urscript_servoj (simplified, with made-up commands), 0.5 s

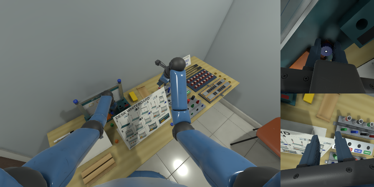R joints -4 33 97 10 -106 128, 659 -136 349, 38 20 -90, 82 -52 24, 33. L joints 1 34 41 0 -75 -23, 609 229 38, 0 1 -100, -36 -93 0, 27. Torso joints 749. Base. Head 0 52. Camera 106 1 918, 62 0 -78, 0 -100 0
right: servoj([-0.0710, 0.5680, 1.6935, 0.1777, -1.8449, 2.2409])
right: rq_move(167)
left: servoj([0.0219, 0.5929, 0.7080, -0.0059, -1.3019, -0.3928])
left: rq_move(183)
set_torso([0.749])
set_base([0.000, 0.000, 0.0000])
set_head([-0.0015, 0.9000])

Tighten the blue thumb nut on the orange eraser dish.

left: servoj([0.0158, 0.5843, 0.7216, -0.0058, -1.3057, -0.7352])
left: rq_move(207)
set_base([0.000, 0.000, -0.0001])
set_head([-0.0004, 0.9016])
